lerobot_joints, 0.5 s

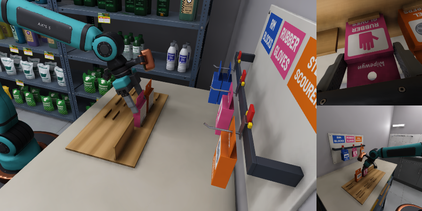R joints 15 -6 110 -5 48 10, 669 -178 91, 43 -18 -89, 38 92 0, 76. Camera 642 -777 481, 14 82 -55, 99 -12 6
{"j1.pos": 15.1, "j2.pos": -5.7, "j3.pos": 110.4, "j4.pos": -4.8, "j5.pos": 47.9, "j6.pos": 9.8, "grip.pos": 69}

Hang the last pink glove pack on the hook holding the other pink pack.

{"j1.pos": 15.1, "j2.pos": -5.5, "j3.pos": 110.5, "j4.pos": -4.8, "j5.pos": 47.7, "j6.pos": 9.8, "grip.pos": 62}
